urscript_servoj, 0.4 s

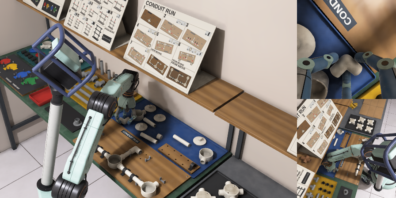R joints -50 25 74 -6 82 -81, 353 396 26, -17 -8 -98, -68 73 6, 36, tips 0 -26 147, 23 13 147, -22 13 146. Torso joints 17. Base. Camera -88 -1115 1294, 29 76 -58, 93 -36 0
servoj([-0.8784, 0.4374, 1.2878, -0.1057, 1.4328, -1.4174])
rq_move(190)
set_thumb([0.000, -0.026, 0.147])
set_index([0.023, 0.013, 0.147])
set_middle([-0.022, 0.013, 0.146])
set_torso([0.017])
set_base([0.000, 0.000, 0.0000])

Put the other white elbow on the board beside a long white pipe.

servoj([-0.8787, 0.4354, 1.2921, -0.1061, 1.4280, -1.4168])
rq_move(215)
set_thumb([0.000, -0.017, 0.147])
set_index([0.014, 0.009, 0.147])
set_middle([-0.015, 0.008, 0.146])
set_base([0.000, 0.000, -0.0003])
